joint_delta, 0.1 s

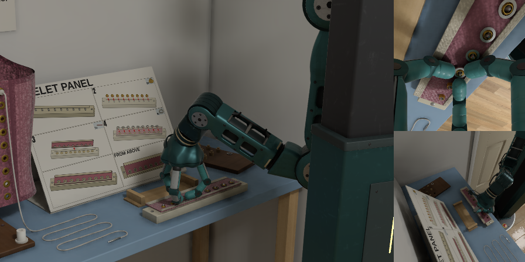R joints -54 -6 125 -20 -84 -152, 289 226 775, 0 0 -100, -93 -38 0, 14, tips 0 -15 136, 13 8 136, -13 8 137. Torso joints 617. Base. Camera -1028 729 1391, 88 -36 -30, -37 -93 3

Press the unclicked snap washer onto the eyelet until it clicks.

R498502505499493500501t500500500i501500500m499500500 B500500500
